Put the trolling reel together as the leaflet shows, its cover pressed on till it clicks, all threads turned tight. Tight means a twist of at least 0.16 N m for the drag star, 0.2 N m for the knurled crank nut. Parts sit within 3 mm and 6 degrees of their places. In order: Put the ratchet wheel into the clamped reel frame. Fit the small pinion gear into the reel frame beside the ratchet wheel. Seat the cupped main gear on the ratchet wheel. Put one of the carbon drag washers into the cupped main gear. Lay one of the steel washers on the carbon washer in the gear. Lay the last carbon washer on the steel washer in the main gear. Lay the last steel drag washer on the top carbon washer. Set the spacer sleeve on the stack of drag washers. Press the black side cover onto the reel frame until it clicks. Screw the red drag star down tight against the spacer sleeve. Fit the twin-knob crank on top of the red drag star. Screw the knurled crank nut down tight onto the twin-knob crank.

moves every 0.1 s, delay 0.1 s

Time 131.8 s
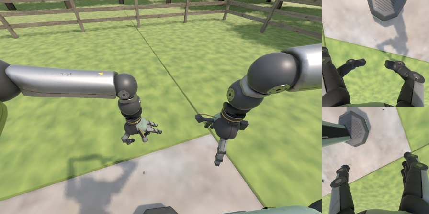C546 R550604311500600499515501599126t500425645i523574647m500574647r477574647e617507290 L472629329500600500413500451041t500530629i523397629m500471630r477397629e406534309 E494546

B543504500
B540503500
B534503500
B529503500
B524502500
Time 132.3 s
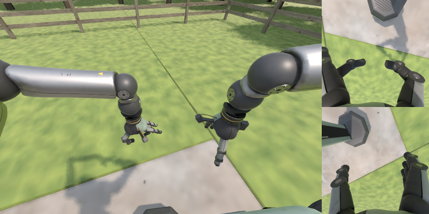C546 R551604311500600499515501599126t500425645i523574647m500574647r477574647e617507289 L472629329500600500413500451041t500530629i523397629m500471630r477397629e407534308 E494546

B518501500
B511501500
B505501500
hold
hold
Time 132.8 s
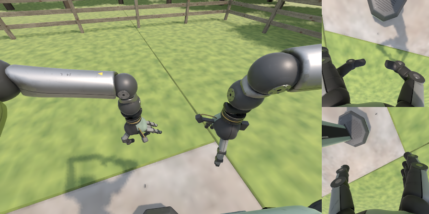C546 R550604311500600499515501599126t500425645i523574647m500574647r477574647e617507289 L472629329500600500413500451041t500530629i523397629m500471630r477397629e406534308 E494546

hold
hold
hold
R499500500
R499502498 L499502498
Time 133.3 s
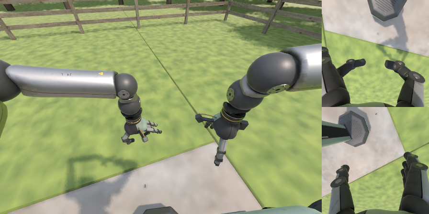C546 R550604312500600499515501599126t500425645i523574647m500574647r477574647e617507291 L472629330500600500413500451041t500530629i523397629m500471630r477397629e406534309 E494546

R499505497e499506501 L499505498e500507500
R499509498e499511500 L499509498e500511500
R499512499e499515500 L499512499e500514500
R499515499e499517501 L500515499e501517500
R500519499e499520501 L500519499e501521501
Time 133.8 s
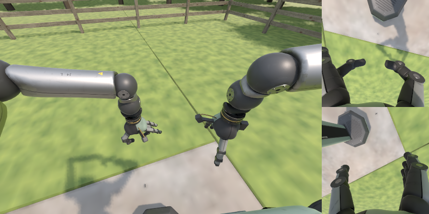C546 R550604312500600499515501599126t500425645i523574647m500574647r477574647e617507291 L472629330500600500413500451041t500530629i523397629m500471630r477397629e406534309 E494546

R500522499e499522502 L499522499e501523501
R499525499e499523504 L499525499e501525501
R499523499e498522503 L499524498e501523501
R499521499e499521502 L499522498e501522500
R499520498e499521501 L499520499e500522500
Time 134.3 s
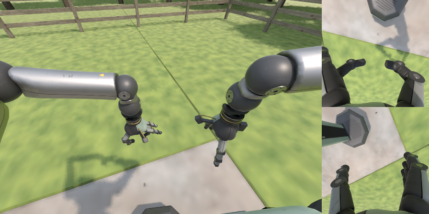C546 R550606312500600499515501599126t500425645i523574647m500574647r477574647e617507291 L472630329500600500413500451041t500530629i523397629m500471630r477397629e406535309 E494546

R499521498e499522502 L500521499e501523500
R499521498e499522502 L500521499e501522501
R500520499e499521501 L499520499e500521500
R500520499e499521501 L499520499e500521500
R499518499e499520501 L499518499e500520500
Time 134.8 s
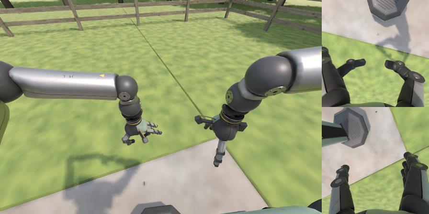C546 R550606312500600499515501599126t500425645i523574647m500574647r477574647e617507292 L472631329500600500413500451041t500530629i523397629m500471630r477397629e406536309 E494546

R499518498e499520501 L499518498e500520500
R499519499e499520501 L500519499e501521500
R499520499e499522501 L500521499e501522500
R499521499e499522501 L499521499e500522500
R500522499e499522502 L499522499e500523500
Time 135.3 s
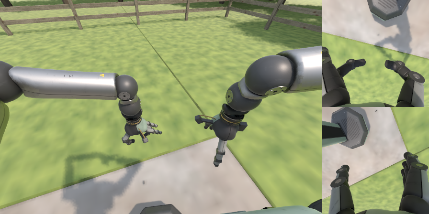C546 R550606312500600499515501599126t500425645i523574647m500574647r477574647e617507292 L472630330500600500413500451041t500530629i523397629m500471630r477397629e407535309 E494546

R500521499e499521502 L499521499e501522501
R499519499e499520501 L500519499e501520500
R499518498e499521500 L500518499e500520500
R499520498e499522501 L499520498e500522500
R499521499e499522502 L499522499e500523500
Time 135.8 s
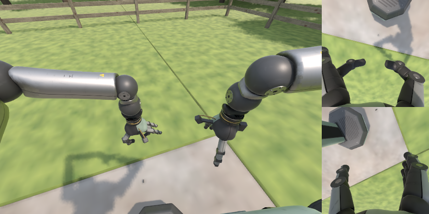C546 R550606312500600499515501599126t500425645i523574647m500574647r477574647e617507291 L472630330500600500413500451041t500530629i523397629m500471630r477397629e407535309 E494546

R499519499e499521501 L499520499e500521500
R500520499e500521501 L500520499e501521500
R500520499e499520501 L500519499e501521500
R499520499e499521501 L500520499e500522500
R499521499e499522501 L499521499e500523500
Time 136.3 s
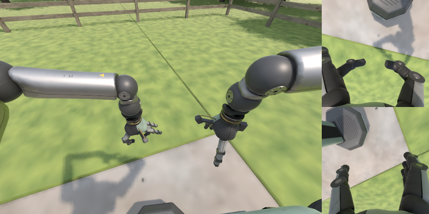C546 R550606312500600499515501599126t500425645i523574647m500574647r477574647e617507292 L472630330500600500413500451041t500530629i523397629m500471630r477397629e407535310 E494546

R499522499e499523502 L499522499e500523500
R500521499e499522501 L499521499e500522500
R500520499e500522501 L500521499e501522500
R499520499e499522501 L500521499e501522500
R499520499e499521501 L500520499e500522500
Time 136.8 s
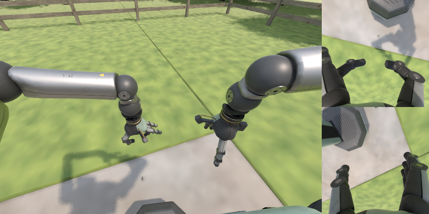C546 R550606312500600499515501599126t500425645i523574647m500574647r477574647e617507292 L472630330500600500413500451041t500530629i523397629m500471630r477397629e407535310 E494546

R499520499e499521501 L499520499e500521500
R499518499e500520500 L499518499e500520500
R500515499e500520499 L499515499e500519499
R500511499e500515499 L500511499e500515500
R499507499e500509500 L500507499e500509500
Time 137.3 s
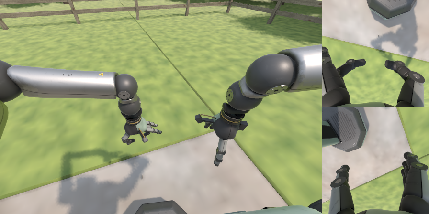C546 R550605312500600499515501599126t500425645i523574647m500574647r477574647e617507291 L472629330500600500413500451041t500530629i523397629m500471630r477397629e406535309 E494546

R499504499e499505502 L500504499
hold
hold
hold
hold
R500501499 L499502499
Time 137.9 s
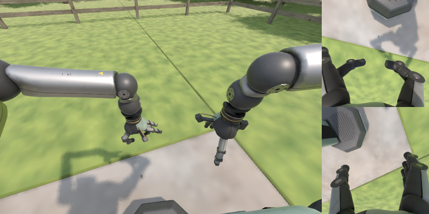C546 R550604312500600499515501599126t500425645i523574647m500574647r477574647e617507291 L472629330500600500413500451041t500530629i523397629m500471630r477397629e406534309 E494546

R500504499e499505501 L499505499e500506500
R499508499e499509501 L499508499e500510500
R499512499e499513501 L500511499e500513500
R499514499e499516501 L500514499e500516500
R500518499e499520501 L500519499e500520500
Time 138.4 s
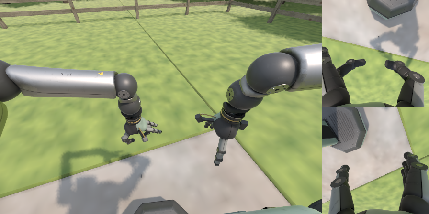C546 R550605312500600499515501599126t500425645i523574647m500574647r477574647e617506291 L472629330500600500413500451041t500530629i523397629m500471630r477397629e406534309 E494546

R500521499e499521501 L499521499e500522500
R500524499e499522502 L499524499e501524501
R499526499e498523504 L499526499e501525501
R499522499e499522502 L500522500e501523501
R499521499e499522501 L500521500e501522500
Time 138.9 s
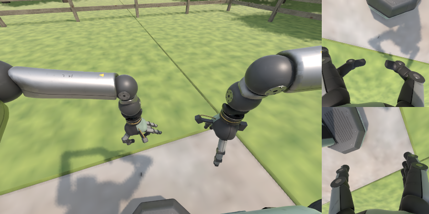C546 R550606312500600499515501599126t500425645i523574647m500574647r477574647e617506292 L472630330500600500413500451041t500530629i523397629m500471630r477397629e406534310 E494546

R500521499e499522501 L500521499e500522500
R500521499e499522502 L499521499e500522500
R499519499e500521501 L499519499e500521500
R499519499e499521501 L499520499e500521500
R500521499e499521501 L500521499e500522500
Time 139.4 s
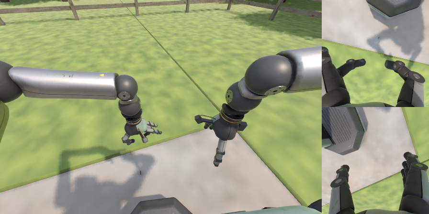C546 R550606312500600499515501599126t500425645i523574647m500574647r477574647e617506292 L472630330500600500413500451041t500530629i523397629m500471630r477397629e407534310 E494546

R500521499e499521501 L500521499e501522500
R499521499e499521501 L500521500e501522500
R499519499e500521501 L499519500e500521500
R500519499e500521501 L499519499e500521500
R500518499e500520501 L500518499e500520500
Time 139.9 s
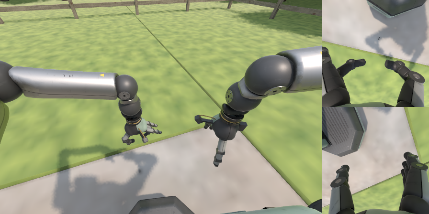C546 R550606312500600499515501599126t500425645i523574647m500574647r477574647e617506292 L472630330500600500413500451041t500530629i523397629m500471630r477397629e407534310 E494546

R500519499e499520501 L500519499e501520500
R499519499e499520501 L500519499e500520500
R499520499e499521501 L500520499e500522500
R500521499e499522501 L500522500e500523500
R500520500e499521501 L499521500e500522500
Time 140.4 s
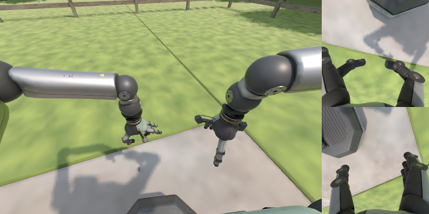C546 R550606312500600499515501599126t500425645i523574647m500574647r477574647e617506292 L472630330500600500413500451041t500530629i523397629m500471630r477397629e407534310 E494546

R499518500e499520501 L499518499e500520500
R499519499e499520501 L500519499e500520500
R500521499e499521501 L500521499e501521500
R500521499e500522501 L500521500e500522500
R500520500e500521501 L499519500e500521500
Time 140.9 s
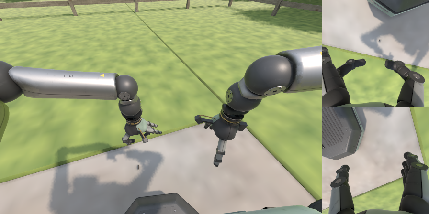C546 R550606312500600499515501599126t500425645i523574647m500574647r477574647e617506292 L472631330500600500413500451041t500530629i523397629m500471630r477397629e407534310 E494546

R500519499e499520501 L499519499e500521500
R499518499e499520501 L500519499e500520500
R499519499e499521501 L500519499e500521500
R500520500e499521501 L500520500e500521500
R500520500e500521501 L500521500e500522500
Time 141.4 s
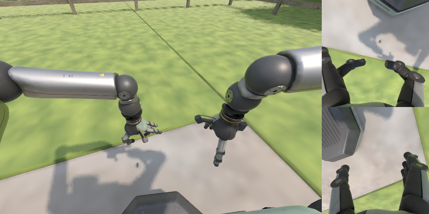C546 R550606312500600499515501599126t500425645i523574647m500574647r477574647e617506292 L472630330500600500413500451041t500530629i523397629m500471630r477397629e407534310 E494546

R500519499e500520500 L500520499e500521500
R500519499e500520500 L500518499e500520500
R499518499e500520500 L499517499e500519500
R499515500e500519499 L499515500e500518499
R500511500e500516499 L500512500e500515500
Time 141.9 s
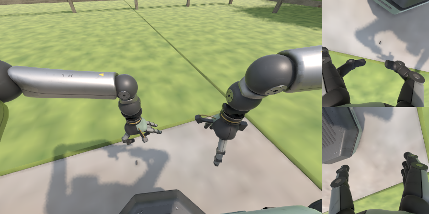C546 R550606312500600499515501599126t500425645i523574647m500574647r477574647e617506292 L472630330500600500413500451041t500530629i523397629m500471630r477397629e407534310 E494546

R500507500e500510500 L500507499e500510500
R500504499e499505501 L500504499
hold
hold
hold
L498508500500501500500e501497500
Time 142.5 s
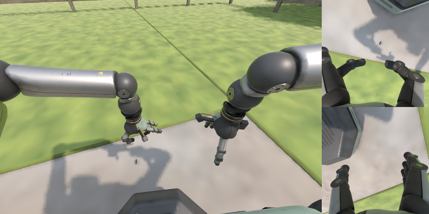C546 R550604312500600499515501599126t500425645i523574647m500574647r477574647e617507291 L472628330500600500413500451041t500530629i523397629m500471630r477397629e406534310 E494546

L495518502500503500500e504498501
L491533504500505500500e500510502
L489546505500507500500
L486556506501508500500
L485559507501509500500
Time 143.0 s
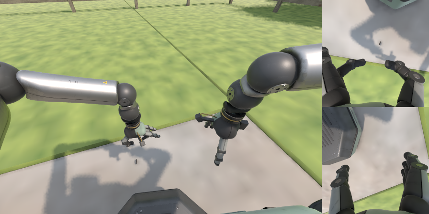C546 R550604312500600499515501599126t500425645i523574647m500574647r477574647e617507291 L469642331500600499410500457041t500530629i523397629m500471630r477397629e407538311 E494546

L485559507501509499500
L486558507501509499500
L485559506501509500500
L486557506501508500500
L487551506501508500500
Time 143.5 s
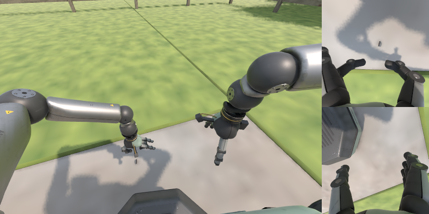C546 R551604312500600499515501599126t500425645i523574647m500574647r477574647e617507291 L461675335500600500404500473041t500530629i523397629m500471630r477397629e407559311 E494546

L488547505501507500500
L492539504501505500500e507529495
L494534503500504500500e505531492
L498529501
L499525500
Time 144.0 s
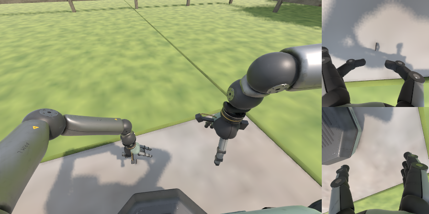C546 R550604312500600499515501599126t500425645i523574647m500574647r477574647e617507291 L456699338500600499401500485041t500530629i523397629m500471630r477397629e411576308 E494546

L500517500
L500510500
L500504500
hold
hold
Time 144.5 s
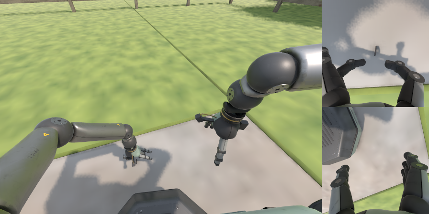C546 R550605312500600499515501599126t500425645i523574647m500574647r477574647e617507291 L455708338500600499401500485041t500530629i523397629m500471630r477397629e414582307 E494546

hold
hold
hold
L501499501
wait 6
L498506499
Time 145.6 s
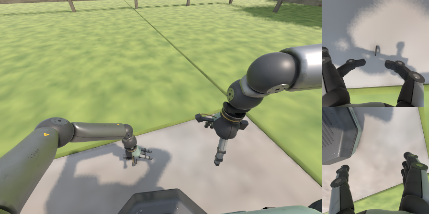C546 R550605312500600499515501599126t500425645i523574647m500574647r477574647e617507291 L455708338500600500401500485041t500530629i523397629m500471630r477397629e415582307 E494546

L496513498
L496518497501500499500
L496519498
L495518498e503517493
L496514499e503515493
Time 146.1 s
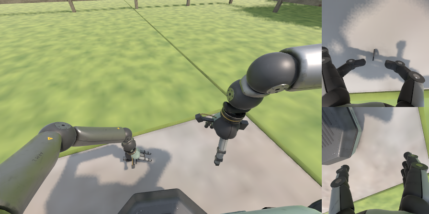C546 R551605312500600499515501599126t500425645i523574647m500574647r477574647e617507291 L454715337501600500401501485041t500530629i523397629m500471630r477397629e416587305 E494546

L495507499e500509495
L494502499
L493500498
L493500499
L493499499
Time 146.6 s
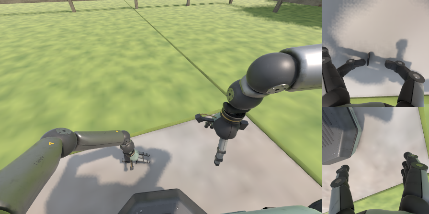C546 R551605312500600499515501599126t500425645i523574647m500574647r477574647e617507291 L451719336501600500401501485041t500530629i523397629m500471630r477397629e415591303 E494546

L494498499
L498495500
L503492501
L505491501
L504493500
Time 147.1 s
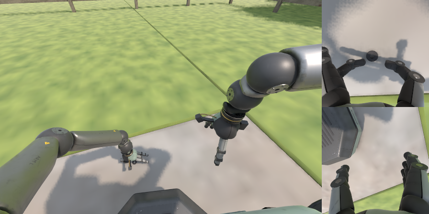C546 R551605312500600499515501599126t500425645i523574647m500574647r477574647e617507291 L449718336501600500401501485041t500530629i523397629m500471630r477397629e413590303 E494546

L503496500
L501498500
hold
hold
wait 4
L502505500
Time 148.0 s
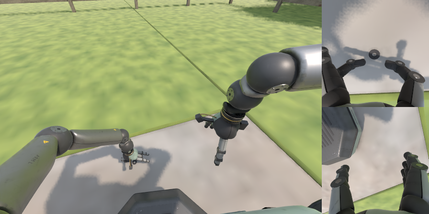C546 R551605312500600499515501599126t500425645i523574647m500574647r477574647e617507291 L450716336501600500401501485041t500530629i523397629m500471630r477397629e412589303 E494546

L503512501500500501500
L503516501
L502516501
L501512501
L500507500500500500500
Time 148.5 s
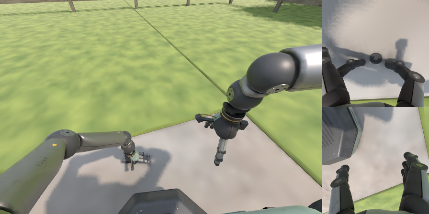C546 R550605312500600499515501599126t500425645i523574647m500574647r477574647e617507291 L452722337500600500401500485041t500530629i523397629m500471630r477397629e418593302 E494546

L500503500
hold
hold
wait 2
L500500500
L500501500
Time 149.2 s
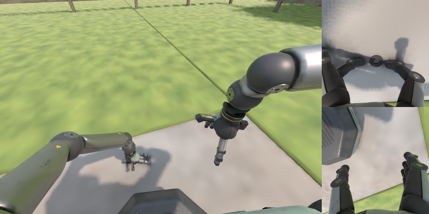C546 R550605312500600499515501599126t500425645i523574647m500574647r477574647e617507291 L452724337500600500401500485041t500530629i523397629m500471630r477397629e420595302 E494546

L500501500
hold
Lm500500501
Lt500500501
hold
Lt500497501m500503501
Lt500495500m500505500
hold
Lt500496500m500505500
Lt500497500m500505500
